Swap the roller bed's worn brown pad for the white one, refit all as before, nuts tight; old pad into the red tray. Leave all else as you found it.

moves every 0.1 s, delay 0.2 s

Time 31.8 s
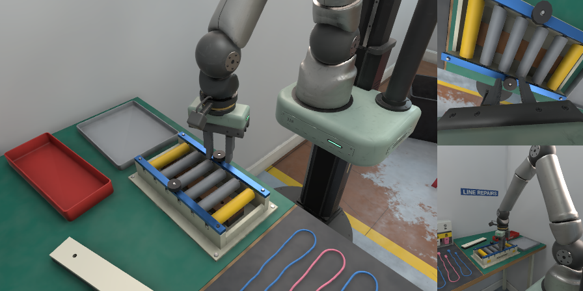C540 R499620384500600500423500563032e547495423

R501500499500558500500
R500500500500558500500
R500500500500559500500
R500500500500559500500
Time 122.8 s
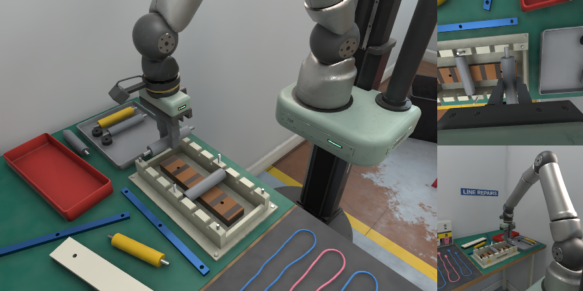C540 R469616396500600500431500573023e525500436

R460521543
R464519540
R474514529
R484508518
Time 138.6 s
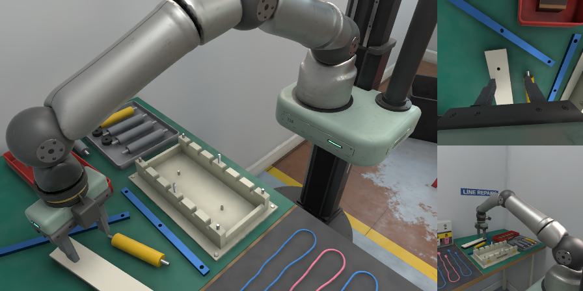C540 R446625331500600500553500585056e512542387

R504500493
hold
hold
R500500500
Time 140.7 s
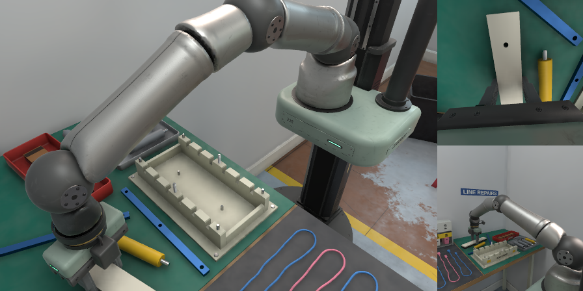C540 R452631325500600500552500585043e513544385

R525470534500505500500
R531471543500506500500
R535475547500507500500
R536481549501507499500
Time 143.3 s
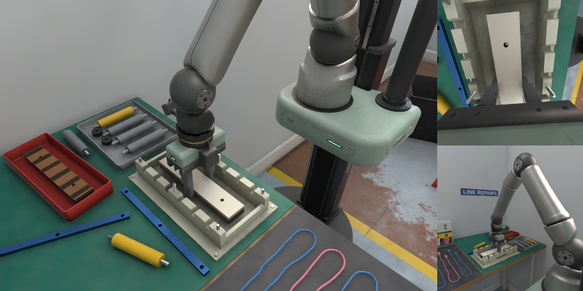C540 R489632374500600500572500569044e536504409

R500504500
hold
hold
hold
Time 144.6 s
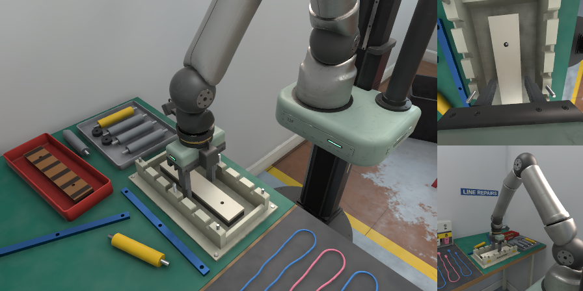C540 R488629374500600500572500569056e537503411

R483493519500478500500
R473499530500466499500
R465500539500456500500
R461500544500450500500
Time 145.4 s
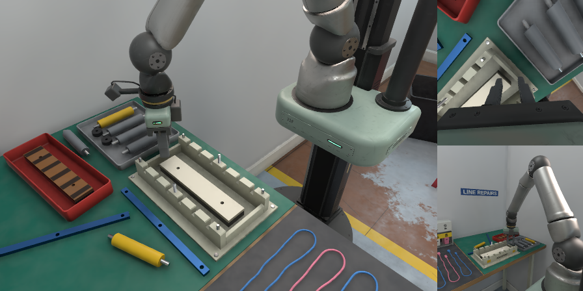C540 R464625402500600500472500596030e522503430

R478501525500471500500
R488500513500483500500
R495500505
R500500501500499501500
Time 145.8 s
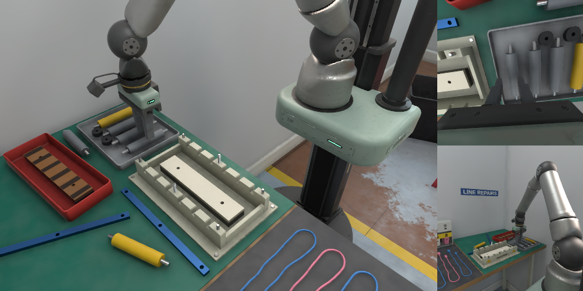C540 R454625414501600500432501573030e516506439

hold
hold
R499511500
R499521500500501500500
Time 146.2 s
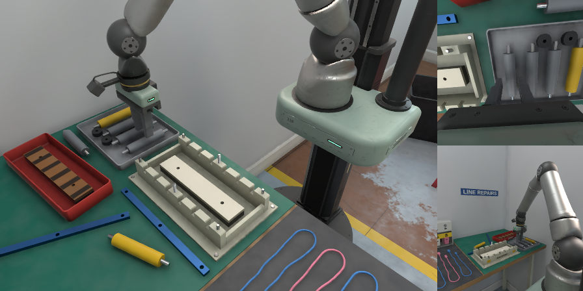C540 R454625414500600500431500572030e516505439

R499521500
R500515500
R500509500
R500503500500500500470
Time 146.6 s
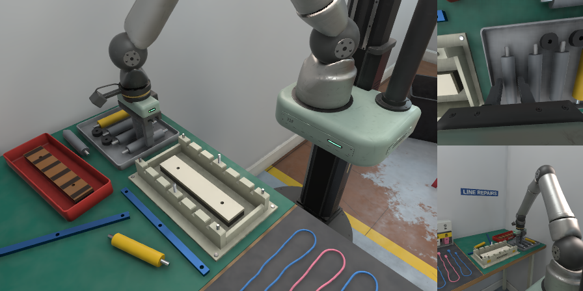C540 R453634414500600500432500573030e511509438

hold
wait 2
R500499500
R500495500
R501489499
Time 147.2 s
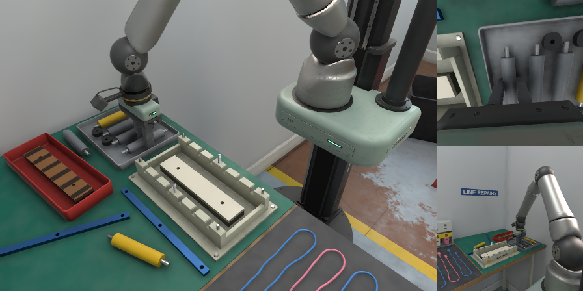C540 R453634414500600500432500573023e511510438

R504480496
R508472491
R518469480
R527471469
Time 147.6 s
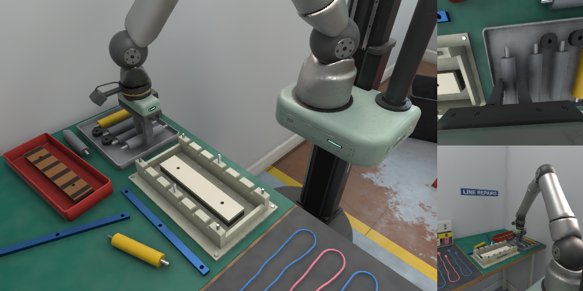C540 R454627413500600500432500573023e517505438

R535478462e525487492
R539486458e521490490
R540494456e518494486
R540498455e515497484
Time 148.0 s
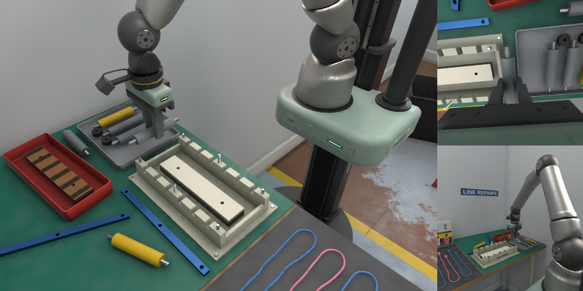C540 R467616398500600500432500573023e528499434

R540500456500499499500e512499484
R537501460e510500485
R529505469500500500500
R519508479
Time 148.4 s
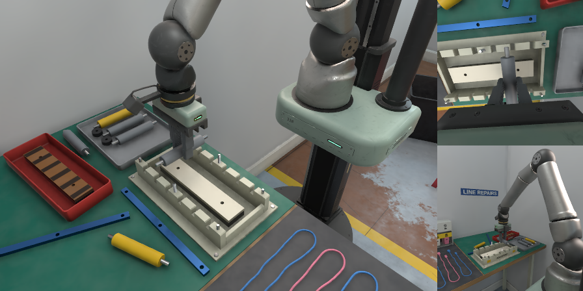C540 R485615378500600500431500573023e534498427

R509512489
R503514496
R500509500
hold
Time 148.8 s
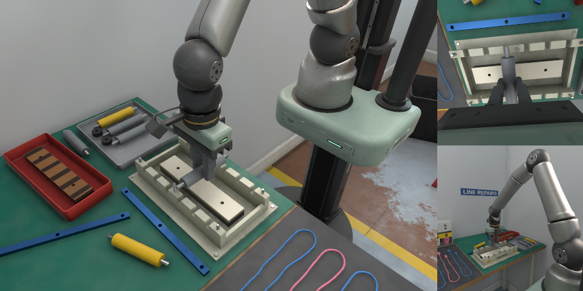C540 R492621370500600500431500573023e533500422

R500500500
hold
R500500500
R500503501
R500508500
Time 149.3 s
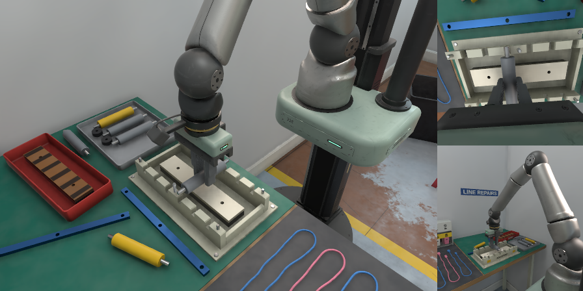C540 R492621370500600500431500573023e532500422

R500512500
R500513500
R500510500
R500506500
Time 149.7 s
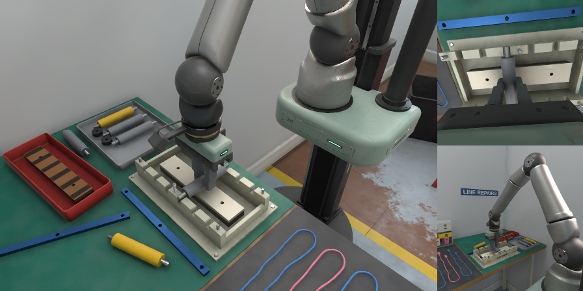C540 R492627370500600500431500573023e530502420

R500503500
R500501500500500500510
R500500500500500500506
hold
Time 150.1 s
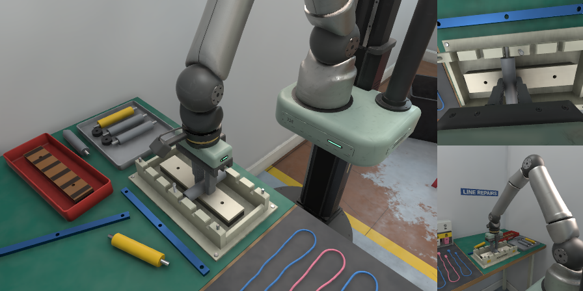C540 R492628370500600500431500573024e529503419

hold
R500499500
R500493500
R500484500
R499473501
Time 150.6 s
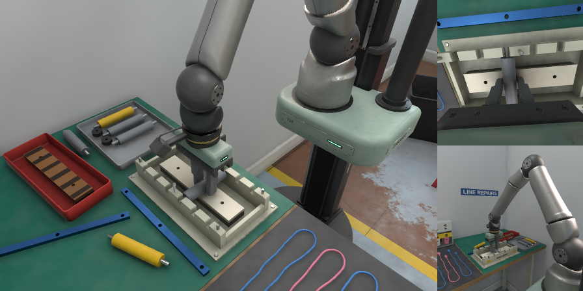C540 R492628370500600500431500573029e530502420

R496467504
R485472516
R474484529
R465496537
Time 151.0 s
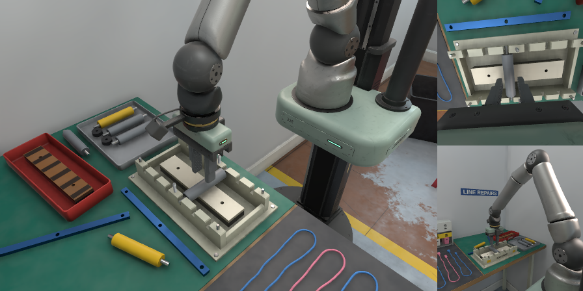C540 R490615372500600500431500573029e535498426

R461504542
R459511545
R459514545
R460516544
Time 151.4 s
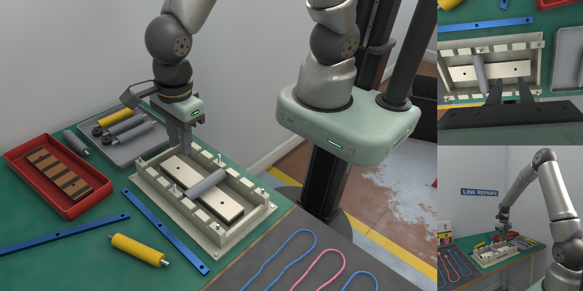C540 R475615389500600500431500573029e529499432

R459517544
R459516544
R461512542
R471508533
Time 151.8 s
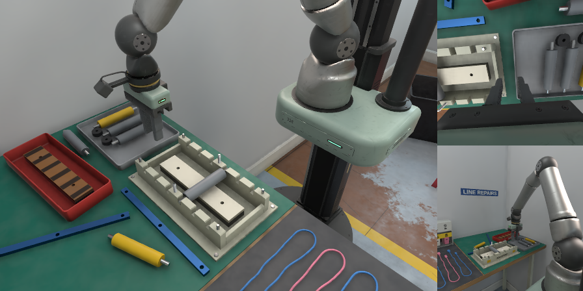C540 R457622410501600500431500573029e518505438

R481505522
R490502510
hold
hold
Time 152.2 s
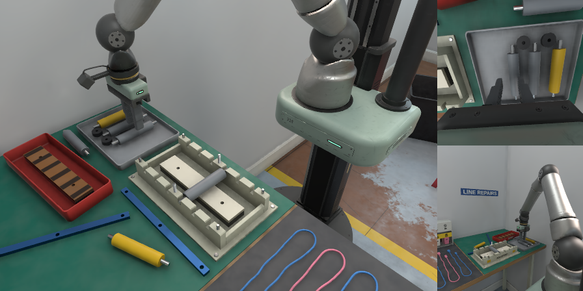C540 R446625423500600500431500573029e512508442

hold
R500511500e494504503
R500521501
R499522501
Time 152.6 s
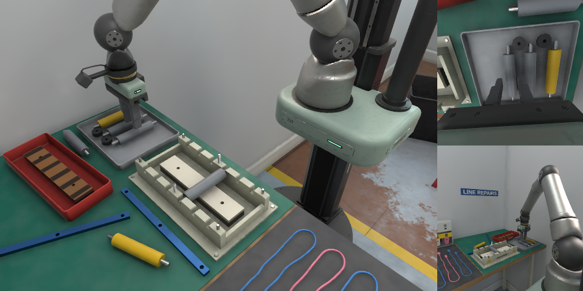C540 R445625423500600500431500573029e511509443

R500515500
R500508500
R500503500500499500471
hold
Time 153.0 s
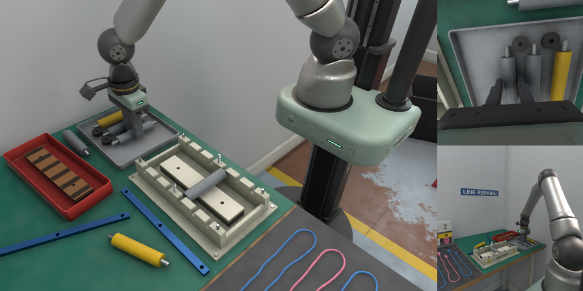C540 R445634423500600500431500573029e507512443

hold
hold
R500499500
R500495499
R501489498
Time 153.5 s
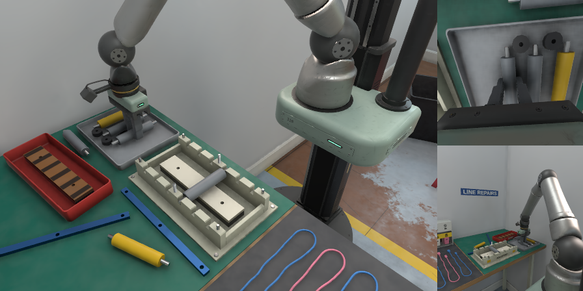C540 R445634423500600500431500572023e507512443

R507480492
R516472483
R526469472
R534472463
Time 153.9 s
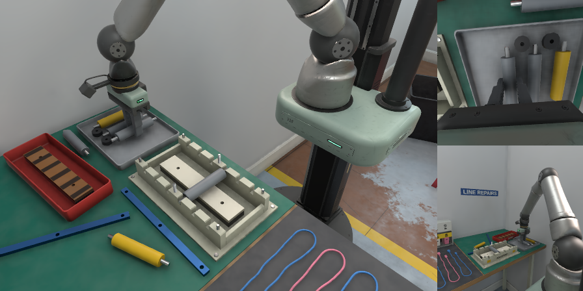C540 R447627420500600500431500572023e513507442

R539481457
R540490456
R540499456
R540505456
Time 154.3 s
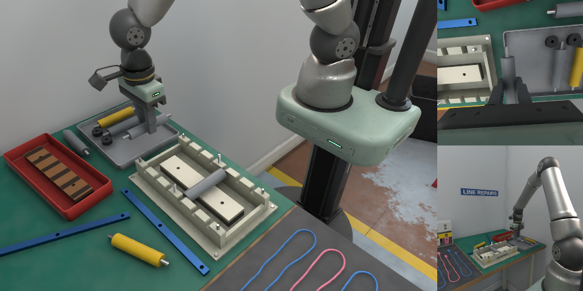C540 R462617403500600500431500572023e525500435

R538509458
R534509463
R524507473
R515505484
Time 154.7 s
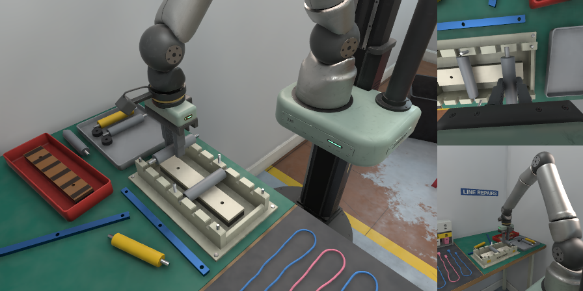C540 R479620384500600500431500572023e530500427

R507502493
hold
hold
hold
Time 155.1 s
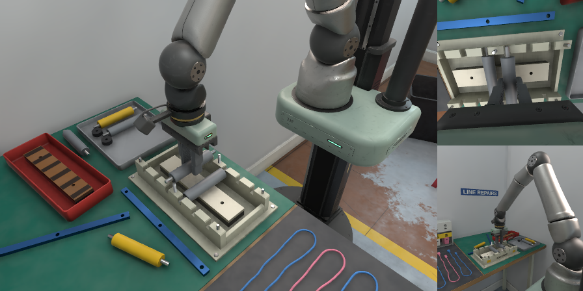C540 R485621378500600500431500572023e531500425

R500504500500501500500
R500508500
R500511500
R500512500
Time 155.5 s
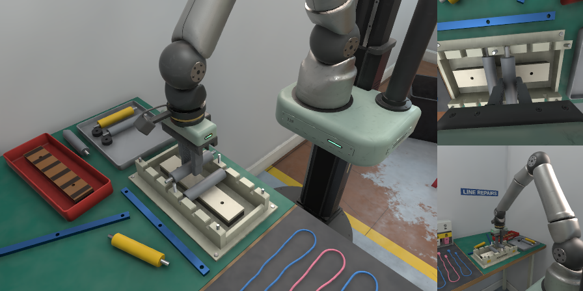C540 R485623378500600500431500573023e530501424

R500511500
R500507500
R500503500
R500501500500500501510
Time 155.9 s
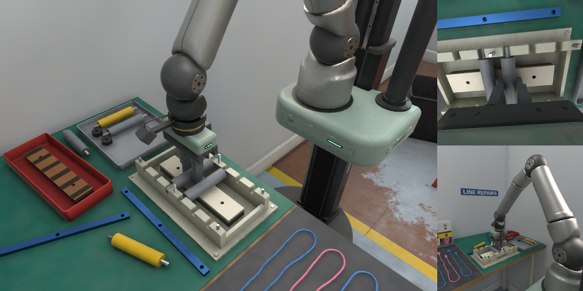C540 R485628378500600500431500573023e527503422

R500500500500500500506
hold
hold
R500499500
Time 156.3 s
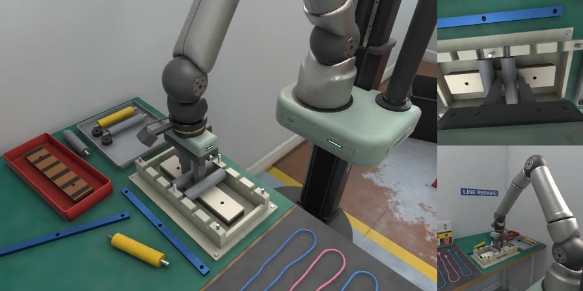C540 R485628378500600500431500573029e527503422

R500495500
R500490500
R500484500
R499481501
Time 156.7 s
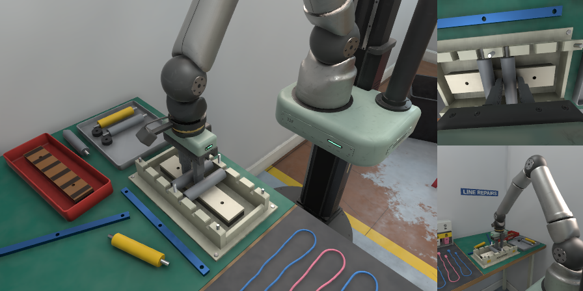C540 R485627378500600500431500573029e528502423

R495486506
R488493513
R477498524
R468500534
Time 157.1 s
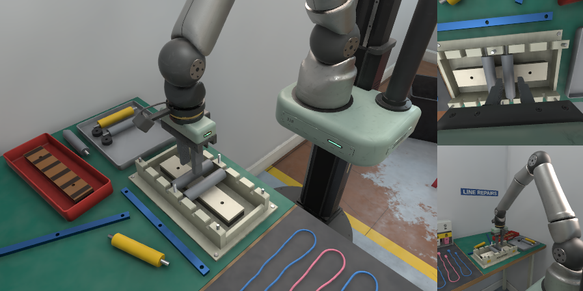C540 R483620379500600500431500573029e531500427

R462501541
R460502544
R459504545
R459505544
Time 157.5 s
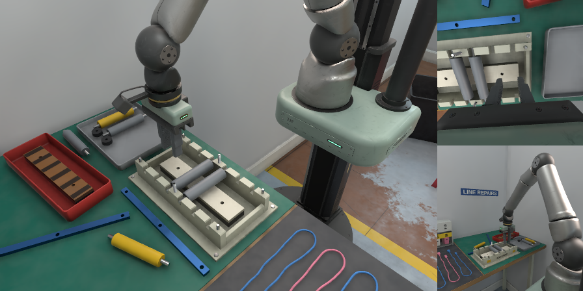C540 R467620398501600500431500573029e524501433

R459507544e477511520
R460508544500500501500
R461507543
R465506538
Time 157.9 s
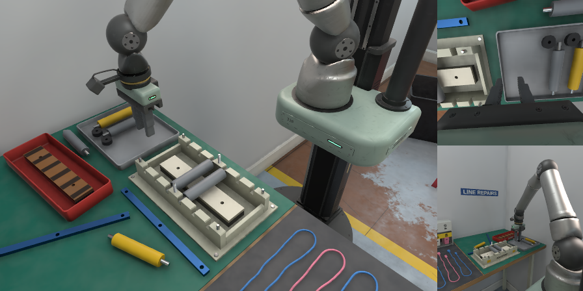C540 R451622416500600500431500573029e514506442

R475504528
R485502517
R493501507
hold
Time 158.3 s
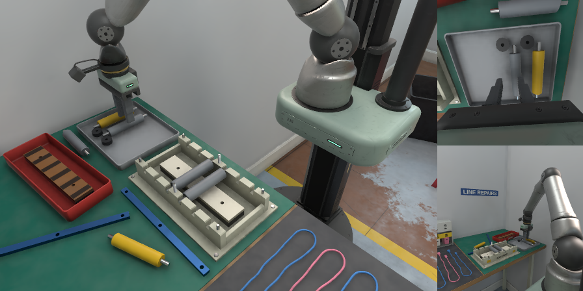C540 R438625431500600500431500573029e508511447

hold
hold
R501510499
R501521499
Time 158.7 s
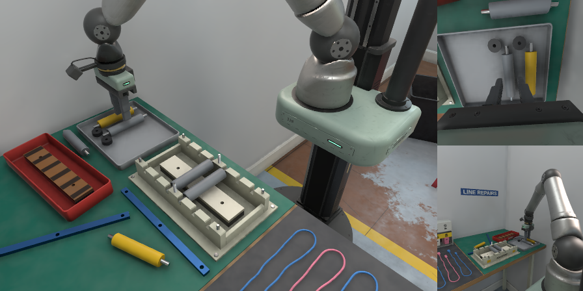C540 R437625432500600500431500573029e507511447

R501522499500499500500
R501516499
R500508500500500500500
R500503500500500500471
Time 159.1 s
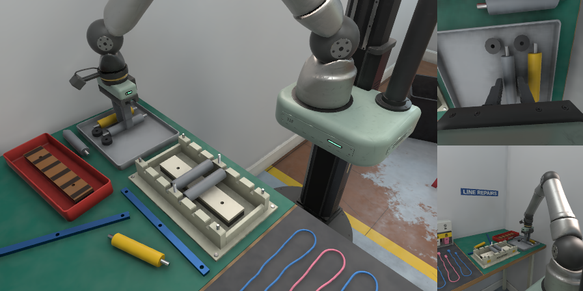C540 R437633431500600500431500572029e504515447

R500500500500500500500
hold
hold
R500499500
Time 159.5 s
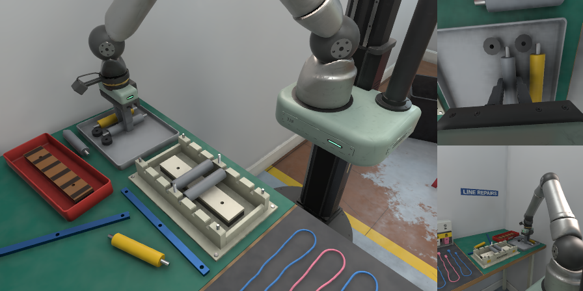C540 R437634431500600500431500572023e503515447

R500497500
R500493500
R500487500
R501482499
R506476493
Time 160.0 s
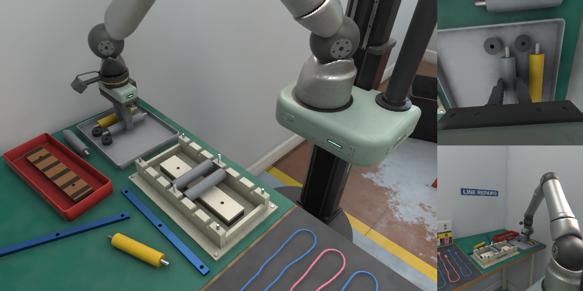C540 R437632431500600500431500572023e505514447

R513473485
R525476472
R534481462
R539486457
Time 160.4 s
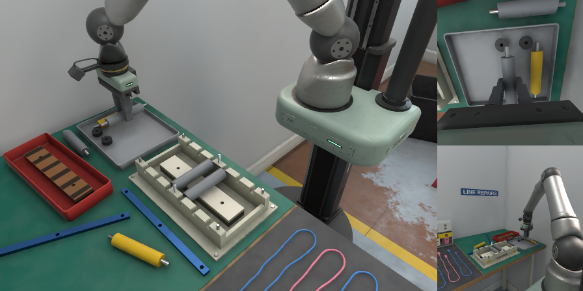C540 R443620424500600500431500572023e513507444

R540492456
R541497456
R540500456
R539505456
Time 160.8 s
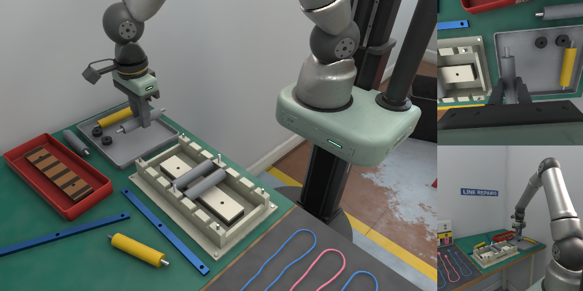C540 R459616407500600500431500572023e524501437

R537509459
R528511470
R518510481
R508506491
